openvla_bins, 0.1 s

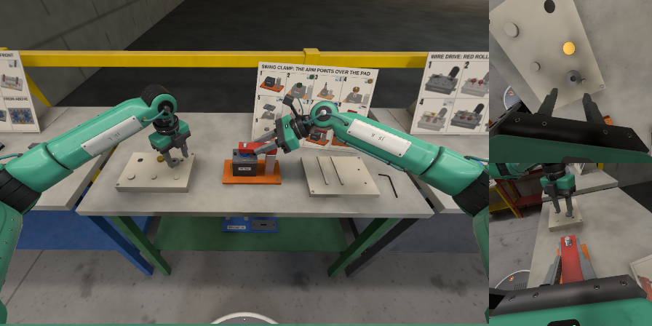R 44 -53 643, -84 36 41, 3 -73 69, 34. L -220 -14 679, 0 70 72, 60 -57 56, 50. Base. Head 0 46. Camera 1374, 0 -69 -72

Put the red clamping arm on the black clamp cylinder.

128 128 128 128 128 128 130 128 128 128 128 128 128 117 128 128 128 128 128
